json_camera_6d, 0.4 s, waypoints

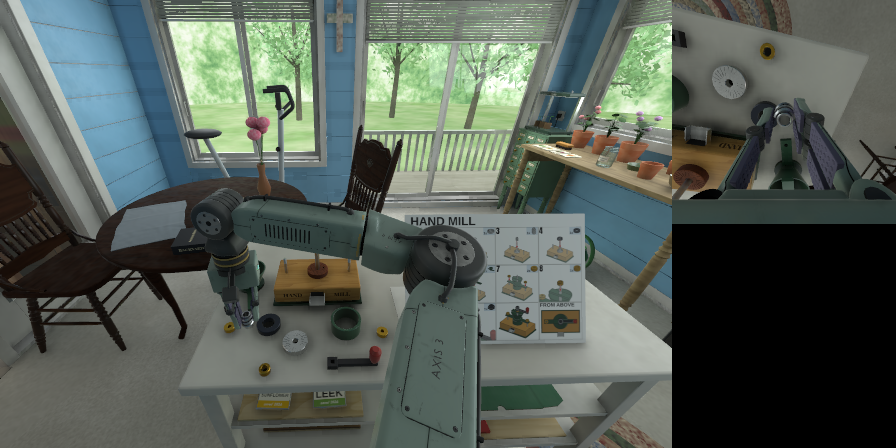R -194 194 571, 0 86 50, -97 12 -19, 24. Base. Camera 550, 0 -87 -50
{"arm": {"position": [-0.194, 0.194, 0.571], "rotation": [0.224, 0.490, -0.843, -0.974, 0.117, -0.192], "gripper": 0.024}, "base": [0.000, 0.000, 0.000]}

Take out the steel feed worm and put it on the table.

{"arm": {"position": [-0.216, 0.258, 0.575], "rotation": [0.234, 0.486, -0.842, -0.972, 0.123, -0.199], "gripper": 0.000}, "base": [0.000, 0.000, 0.000]}
